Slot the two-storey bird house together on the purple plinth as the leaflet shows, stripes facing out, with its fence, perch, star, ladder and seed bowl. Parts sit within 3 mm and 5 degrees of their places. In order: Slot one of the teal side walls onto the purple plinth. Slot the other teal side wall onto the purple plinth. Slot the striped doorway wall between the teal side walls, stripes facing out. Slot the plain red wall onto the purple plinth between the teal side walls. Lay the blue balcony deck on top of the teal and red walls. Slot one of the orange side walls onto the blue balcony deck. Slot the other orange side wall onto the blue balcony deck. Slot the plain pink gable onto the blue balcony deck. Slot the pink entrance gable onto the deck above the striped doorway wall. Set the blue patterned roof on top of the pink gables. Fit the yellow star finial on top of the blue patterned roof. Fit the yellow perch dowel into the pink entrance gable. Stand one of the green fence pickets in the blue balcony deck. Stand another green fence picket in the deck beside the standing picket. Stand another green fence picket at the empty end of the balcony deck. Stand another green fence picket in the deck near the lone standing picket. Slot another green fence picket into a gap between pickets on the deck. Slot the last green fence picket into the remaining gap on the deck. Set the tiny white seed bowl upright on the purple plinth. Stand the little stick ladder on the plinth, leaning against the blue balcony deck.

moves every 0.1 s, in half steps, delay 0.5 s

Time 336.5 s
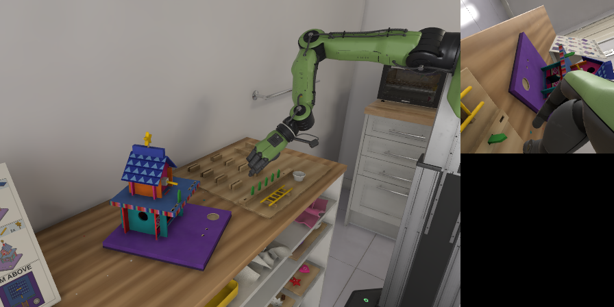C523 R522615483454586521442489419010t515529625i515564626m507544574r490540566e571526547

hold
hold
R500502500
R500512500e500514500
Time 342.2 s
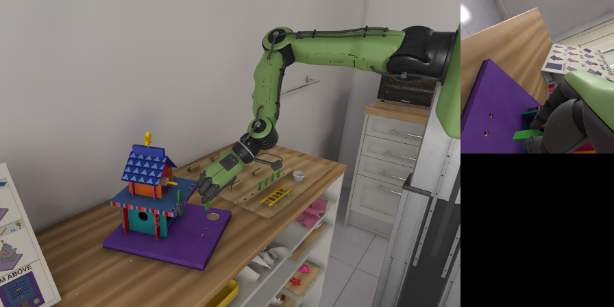C523 R489613438455586522442490419002t515534624i516558626m507544571r490540563e538523502

hold
R490486485494496499500
R477474465486492500500
R465460448482486498500
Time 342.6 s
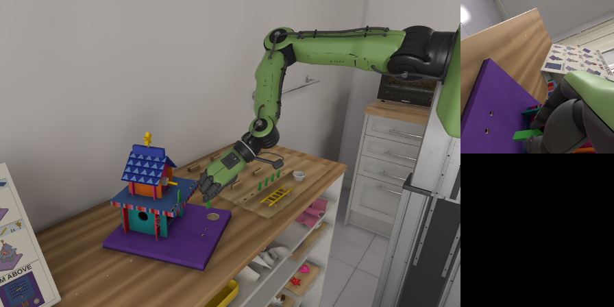C523 R489612439454586521442490419002t515534624i516558626m507544571r490540563e538523503

R460450443482482498500
R456438445484480500500
R457436451488476500500
R458442461500474502500
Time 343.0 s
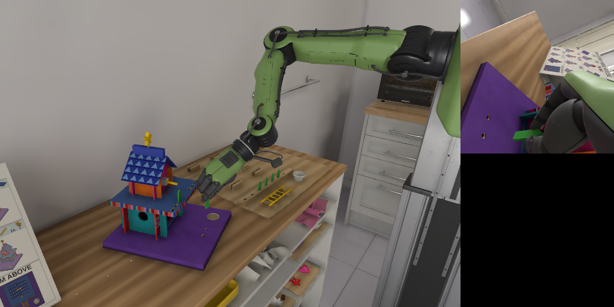C523 R488610437454587518444487418002t515534624i516558626m507544571r490540563e538523503

R460454473511474505500
R468472484519476506500
R479488491523482507500
R487498494519488506500
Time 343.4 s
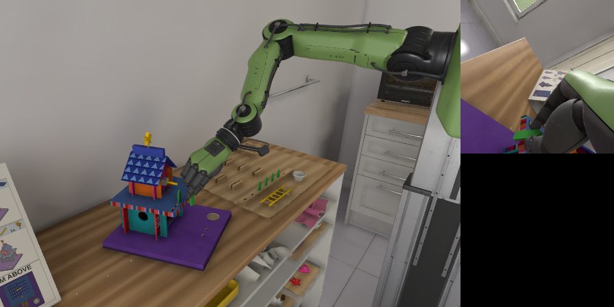C523 R479599424454589501455477414002t515534624i516558626m507544571r490540563e536518499

R493502495513492504500
R498502498506496503500
R500500500
R502498500502500500500
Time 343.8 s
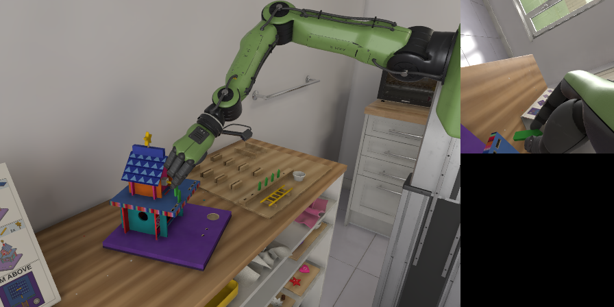C523 R471591419451587500473485405002t515534624i516558626m507544571r490540563e533507490

hold
hold
R500502500
R500510500e500512502
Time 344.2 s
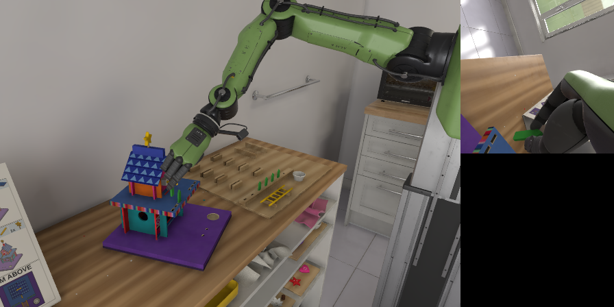C523 R470591418449586505478492403002t515534624i516558626m507544571r490540563e531502484

R500524500e500526502
R500534500e500534502
R498528498e500528500
R500514498
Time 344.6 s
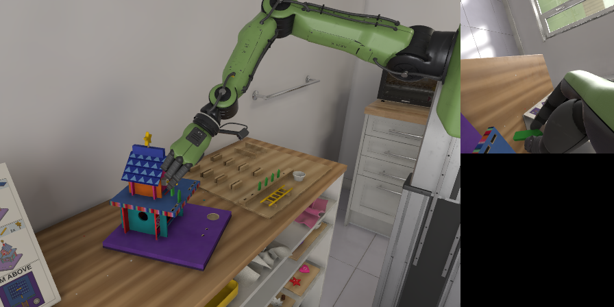C523 R470591418449586505478493403002t515534624i516558626m507544571r490540563e531501483

hold
hold
hold
hold
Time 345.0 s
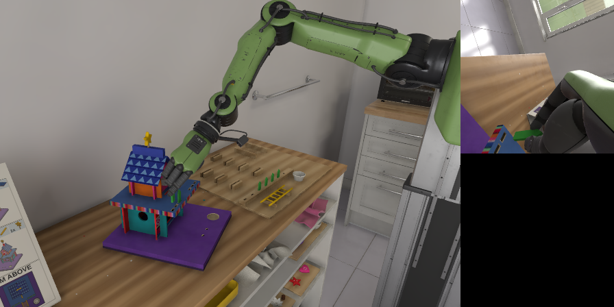C523 R470596419449586505478493403002t515534624i516558626m507544571r490540563e531506483

R500500502
R502500502
hold
R502498500500500500500
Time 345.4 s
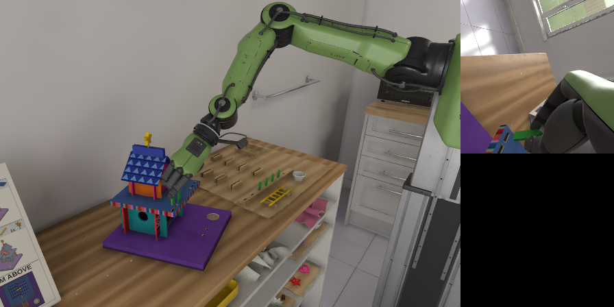C523 R470597418449586505478493403002t515534624i516558626m507544571r490540563e531508483

hold
hold
R500500500
R500508500e500510502
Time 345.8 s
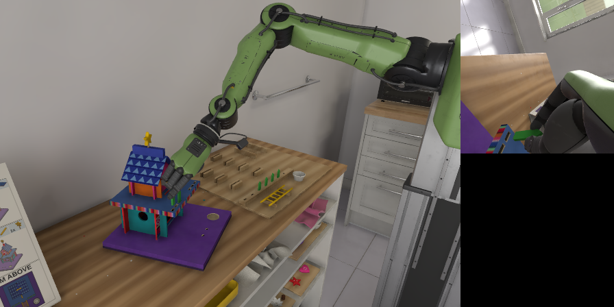C523 R470597419449586505478492403002t515534624i516558626m507544571r490540563e531508484

R500520500e500522502
R500524500e500526502
R500516498e500518500
hold
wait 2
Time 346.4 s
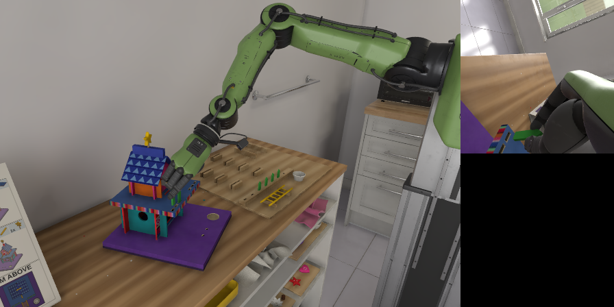C523 R470598419449586505478492403002t515534624i516558626m507544571r490540563e531509484

R500500502500500500500
hold
R500502500
R502508500e500508500
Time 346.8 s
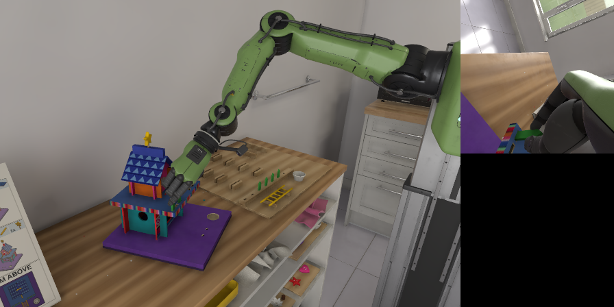C523 R470602418449586505478492403002t515534624i516558626m507544571r490540563e531512484

R502510500e500512502
R500506500e500508500
Re500502500
hold
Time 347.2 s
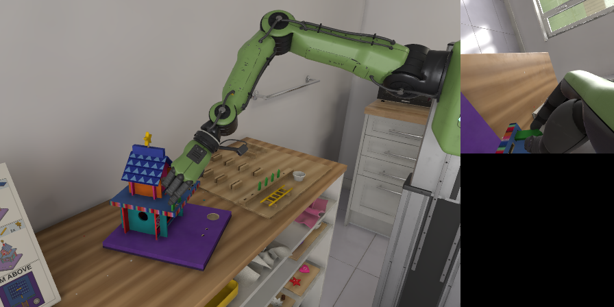C523 R470602419449586505478492403002t515534624i516558626m507544571r490540563e531512484

hold
Rt500502500i500497499
Rt500501500i500499500
Rt500499500i500501500
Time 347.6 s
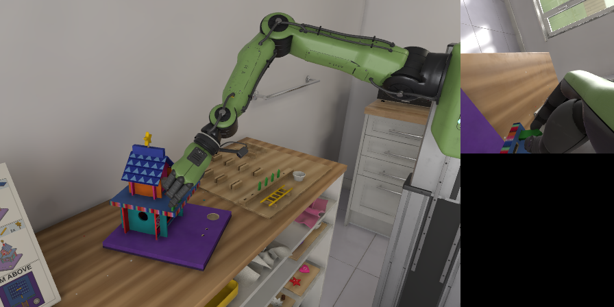C523 R470603419449586505478492403002t515534624i516558626m507544571r490540563e531514484

Rt500498500i500503500
Rt500496500i500504500
hold
Rt500499500i499503500m500500501r500500501
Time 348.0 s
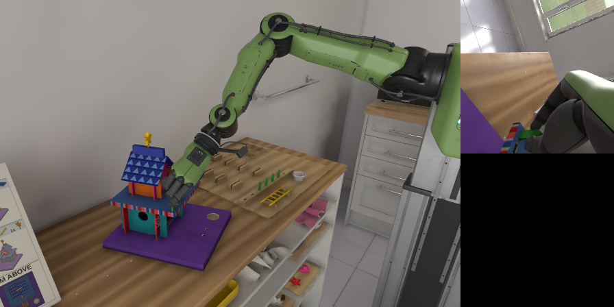C523 R470603419449586505478492403002t515534624i516558626m507544571r490540563e531514484

Rm500500502r500500502
Rr500500503
Rm499500502
hold
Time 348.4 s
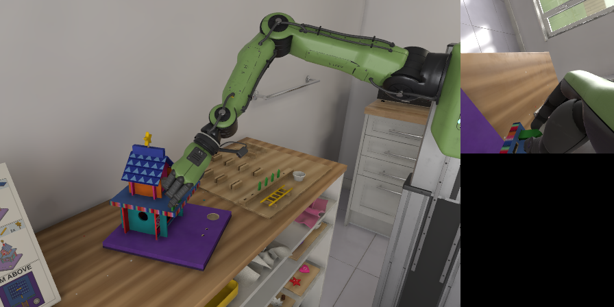C523 R470603419449586505478492403006t515531625i516560626m507544571r490540563e531514484

hold
R500498498
R500488498e500490500
R500472500e500472500
R502456500e501460504
R502450502e501456506
